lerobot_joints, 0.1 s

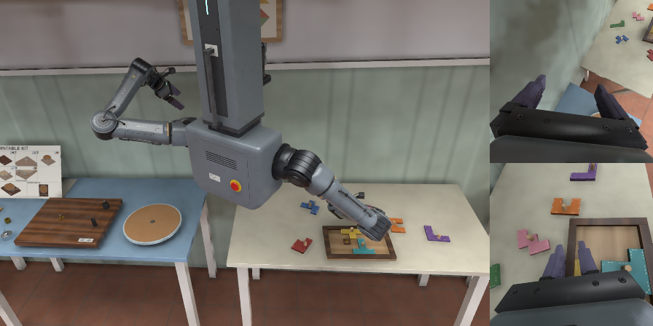R joints 23 48 -69 101 24 -82 -92, 476 -340 89, 49 -51 -71, -72 -69 0, 28. L joints 77 137 -41 125 -72 44 -121, 241 522 600, 61 -19 -77, -60 -75 -29, 94. Torso joints 771. Base. Camera -918 -750 1333, 66 51 -55, 58 -81 -6
{"right_j1.pos": 23.2, "right_j2.pos": 47.6, "right_j3.pos": -69.2, "right_j4.pos": 101.1, "right_j5.pos": 24.3, "right_j6.pos": -81.9, "right_j7.pos": -91.7, "right_grip.pos": 30, "left_j1.pos": 76.8, "left_j2.pos": 137.2, "left_j3.pos": -41.0, "left_j4.pos": 124.7, "left_j5.pos": -71.8, "left_j6.pos": 43.5, "left_j7.pos": -120.8, "left_grip.pos": 100, "t1.pos": 771.3, "forward.pos": 0.0, "left.pos": 0.0, "turn_left.pos": 0.0}

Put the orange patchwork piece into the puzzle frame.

{"right_j1.pos": 20.8, "right_j2.pos": 42.3, "right_j3.pos": -57.0, "right_j4.pos": 92.9, "right_j5.pos": 20.2, "right_j6.pos": -82.1, "right_j7.pos": -93.4, "right_grip.pos": 44, "left_j1.pos": 76.8, "left_j2.pos": 137.2, "left_j3.pos": -41.0, "left_j4.pos": 124.7, "left_j5.pos": -71.8, "left_j6.pos": 43.5, "left_j7.pos": -120.8, "left_grip.pos": 100, "t1.pos": 771.3, "forward.pos": 0.0, "left.pos": 0.0, "turn_left.pos": 0.0}
